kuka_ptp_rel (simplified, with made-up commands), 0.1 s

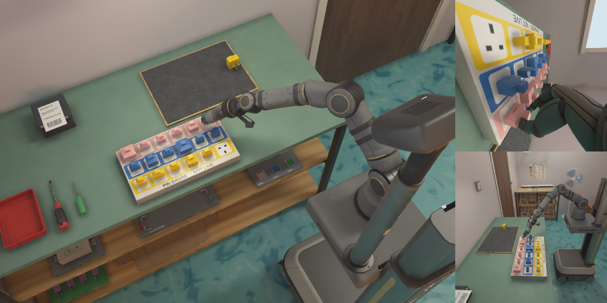R joints -5 53 34 80 27 4 -116, 603 334 70, 67 3 -74, -1 100 2, 6, tips 13 25 104, 13 53 106, 5 33 54. Torso joints 486. Base. Camera -308 665 1415, 48 -21 -85, -44 -90 -3

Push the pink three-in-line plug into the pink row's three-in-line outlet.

PTP_REL {A1 -0.27, A2 -0.68, A3 -0.43, A4 0.05, A5 0.18, A6 0.43, A7 0.41}
GRIP(8.1)
SET_thumb({thumb_x -0.1, thumb_y -2.6, thumb_z -0.2})
